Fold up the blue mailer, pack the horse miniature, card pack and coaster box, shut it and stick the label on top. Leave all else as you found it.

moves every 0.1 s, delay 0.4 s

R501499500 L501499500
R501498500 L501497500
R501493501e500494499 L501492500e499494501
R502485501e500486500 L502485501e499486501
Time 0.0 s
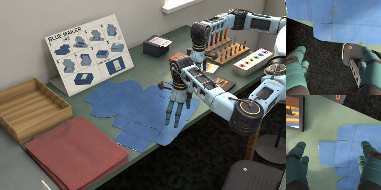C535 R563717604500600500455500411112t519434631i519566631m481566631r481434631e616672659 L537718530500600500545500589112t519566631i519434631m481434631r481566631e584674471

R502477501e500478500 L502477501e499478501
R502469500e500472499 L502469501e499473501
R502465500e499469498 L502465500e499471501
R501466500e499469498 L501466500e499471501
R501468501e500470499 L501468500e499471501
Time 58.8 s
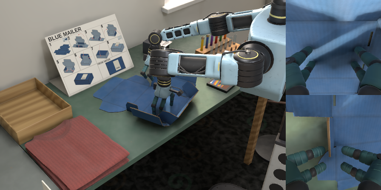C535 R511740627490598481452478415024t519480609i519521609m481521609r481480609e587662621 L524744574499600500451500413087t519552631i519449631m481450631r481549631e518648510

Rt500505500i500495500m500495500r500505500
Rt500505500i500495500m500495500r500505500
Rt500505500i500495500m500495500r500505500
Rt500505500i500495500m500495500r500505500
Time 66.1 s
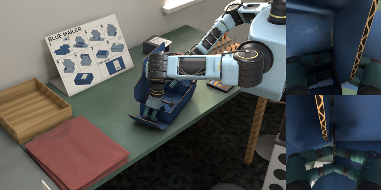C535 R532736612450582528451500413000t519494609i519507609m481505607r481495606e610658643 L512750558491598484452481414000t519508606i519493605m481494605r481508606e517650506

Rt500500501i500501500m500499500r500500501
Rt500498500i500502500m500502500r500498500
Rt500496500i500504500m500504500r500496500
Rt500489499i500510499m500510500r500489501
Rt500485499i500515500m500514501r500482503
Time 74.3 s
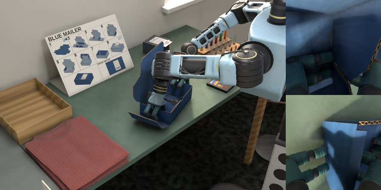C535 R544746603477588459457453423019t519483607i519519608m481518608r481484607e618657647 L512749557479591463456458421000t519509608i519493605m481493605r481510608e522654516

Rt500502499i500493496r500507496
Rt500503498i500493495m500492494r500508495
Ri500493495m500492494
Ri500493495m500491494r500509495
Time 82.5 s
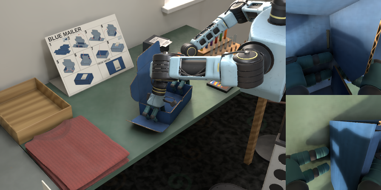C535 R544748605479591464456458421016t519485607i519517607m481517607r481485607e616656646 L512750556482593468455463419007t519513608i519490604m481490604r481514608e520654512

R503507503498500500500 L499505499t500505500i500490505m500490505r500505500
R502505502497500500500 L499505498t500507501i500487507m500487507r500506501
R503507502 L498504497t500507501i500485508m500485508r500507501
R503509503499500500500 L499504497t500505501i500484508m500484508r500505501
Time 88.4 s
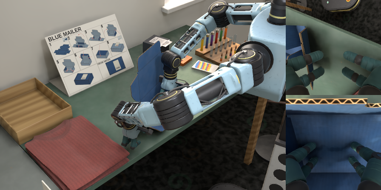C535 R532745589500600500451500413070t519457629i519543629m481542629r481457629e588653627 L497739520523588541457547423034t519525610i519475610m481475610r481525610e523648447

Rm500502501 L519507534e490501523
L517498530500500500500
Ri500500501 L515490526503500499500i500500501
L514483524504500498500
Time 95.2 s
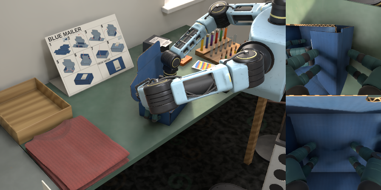C535 R532745590500600500451500413069t519457629i519542629m481543629r481457629e587653626 L519736559526584548458554427052t519534617i519466617m481466617r481534617e515652468

L498507498t500499499i500507498m500507498r500498499
L498507498t500496498i500518494m500518494r500491496
L498507498t500492495i500527487m500527487r500485491e500500501
Ri500505500 L498507498t500491494i500524488m500523488r500484490
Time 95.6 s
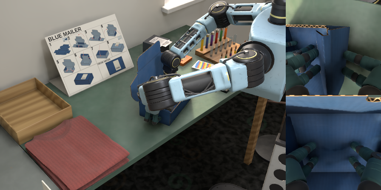C535 R532745590500600500451500413069t519457629i519543629m481543629r481457629e587653626 L518741559523588543456548424041t519523610i519466617m481466617r481524610e514652472

Rt500501500 L497506498t500488492i500519482m500519482r500482487
L497505498t500490495i500512487m500512487r500486493
Rm500498500 L497505498t500494498i500505492m500506492r500492498
L498505498501500500500t500499500i500502495m500502495r500498501
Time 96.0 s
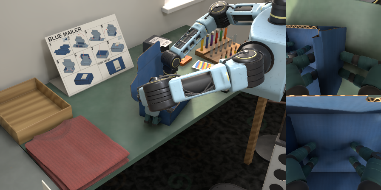C535 R532745590500600500451500413069t519457629i519543629m481543629r481457629e587653626 L518743558523588542456548424019t519516607i519481612m481482612r481516606e514653472

L498505499503500499500t500501502i500501497m500501497r500501503
L499504499505500498500t500502502i500501498m500501498r500503504
L499503500507500496500t500502502i500500499m500500499
L499503500508500495500i500499499m500500499r500503502
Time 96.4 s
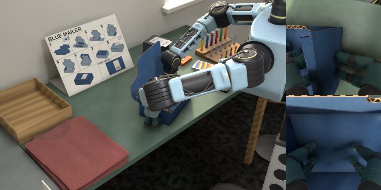C535 R532745590500600500451500413069t519457629i519543629m481543629r481457629e587653626 L518745557522588541456547423012t519511605i519482610m481483610r481510604e514653473

L498504499508500495500t500502501i500499500m500499500
L498508499
L498511498505500497500t500502501i500501499r500502501
Rm500497501r500499501 L498513498i500501499m500501499
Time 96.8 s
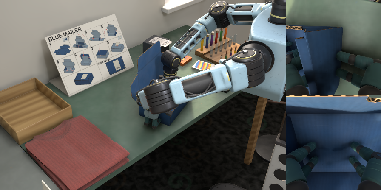C535 R532745590500600500451500413069t519457629i519543629m481543629r481458629e587653626 L518745557524586546457551426017t519513607i519480609m481480609r481512607e515655471

L498509498499500500500t500504501i500505499m500504499r500504501
L499501498492500504500i500506500m500505499r500504501
Ri500504501 L499500499491500504500i500507500m500507499e493484511
Rr500498500 L499500499i500507499
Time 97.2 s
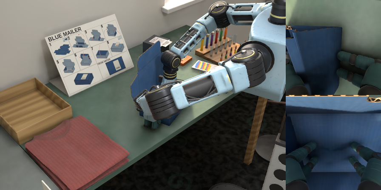C535 R532745590500600500451500413069t519458629i519543629m481544629r481458629e587653626 L518746558527581551459558430022t519515608i519477609m481477610r481515608e517659469

Li500506498m500506498
L499501499i500505498
Rt499500501 Li500505498
hold
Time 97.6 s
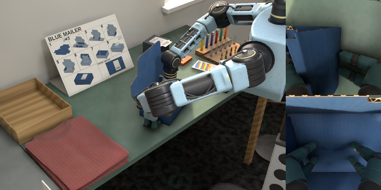C535 R532745590500600500451500413069t519457629i519543629m481543629r481458629e587653626 L517746557525585546457552426022t519518609i519480610m481480610r481518609e516657470

R499501500m500496501r500498501 L499501500
hold
hold
Rt500501500m500497500 Li500503498
Ri500499500
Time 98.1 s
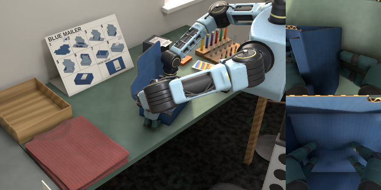C535 R532745590500600499451500413069t519457629i519543629m481543629r481457629e587653626 L518746558524586545457551425020t519518609i519482610m481482610r481518609e515655472

Ri500497499 Li500502498m500502499
Ri500496499r500501500 Lt500498500r500498500
R503505501 L501500497498500500500t500495500i500501500m500501500r500495500
R504510501 L502498496496499501500i500501500m500500501
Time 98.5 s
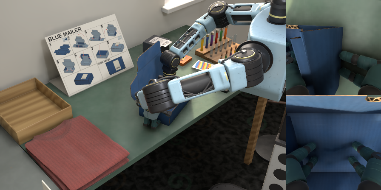C535 R531745589500600499451500413073t518457629i519546630m481542629r481456629e587653626 L517746558524586545457551425019t519518609i519483609m481483609r481518609e515655472

R505512501t501500500m500498500 L502498496t500495500i500501500r500495500
R505512501t501500500m500498500 L502499497497500501500t500501500i500501499m500500499r500495500
Li500501499r500495500
Lt500500499i500502498m500503498r500499500
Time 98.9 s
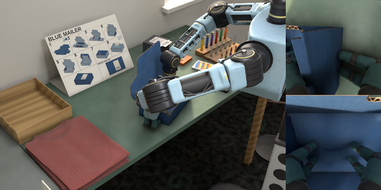C535 R531745590500600500451500413069t518457629i519543629m481542629r481456629e587653626 L517746558524587544457550425017t519515609i519483609m481483609r481516609e515654472

Ri500500501 Lt500493496i500511493m500511493r500493494
L502500499t500488492i500518487m500518487r500487488
Rr500501500 Lt500488491i500520483m500521483r500483484
L502498500500500500500t500490493i500517486m500517486r500484487
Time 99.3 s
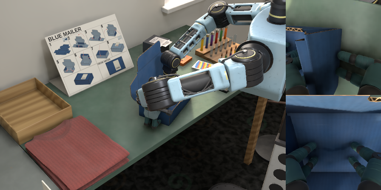C535 R531745590500600500451500413069t518458629i519543628m481543629r481457629e587653626 L517746557523588541457547423018t519515609i519481610m481481610r481512609e514653473

Lt500491494m500515488r500485488
Rt501499501m500498501 Lt500492494i500513489m500514489r500486489
Ri500499501 L501498499t500496498i500506496m500507496r500493496
Rr500501501 L501499498t500501500i500499500m500499500r500501500
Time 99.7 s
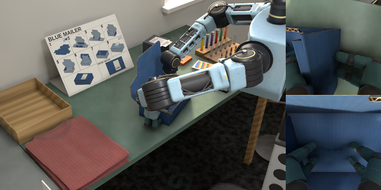C535 R531745590500600500451500413069t518458629i519543628m481543629r481457629e587653626 L517746557523588541457547423007t519510606i519487608m481487608r481510607e514653473

L500500497t500503500i500497500m500497500r500503500
Ri500499501 L499502497t500505500i500496499m500495499r500505500
L499505496500500500500i500497499
Rt501498501m500498501 L499509496499500501500
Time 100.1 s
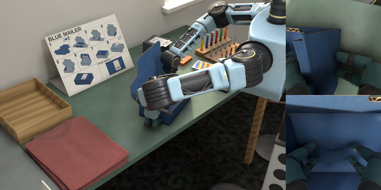C535 R531745590500600500451500413069t519458629i519543629m481543629r481457629e588653626 L517746557523589540456546423008t519510607i519486609m481486609r481510607e514653473

L499511496
L499512497498500501500i500501499
L499514496m500502499
L499515496498500500500i500502499
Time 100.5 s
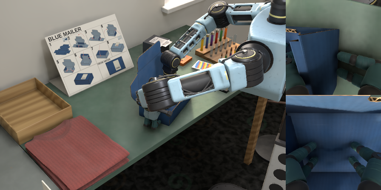C535 R531745590500600500451500413069t519458629i519543629m481543629r481457629e587653626 L517747556523588541456547423018t519514607i519481609m481480609r481514607e515653472

Rt501497500i500498501 L499515496i500503499m500503499
hold
Ri500497501 L499515496498500500500i500504499m500504499
Rt500497501 L499515494496500501500i500505499
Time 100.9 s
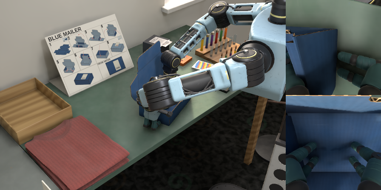C535 R532745590500600500451500413069t519458629i519544629m481543629r481458629e587653626 L517747556521590539456545422020t519515607i519479608m481479608r481515608e514654473

Rt500497501 L498514493495500502500m500505499
Ri500496501m500497500 L498514493494500502500
Rr500499500 Li500506498m500506498
L499515496499500499500i500507498
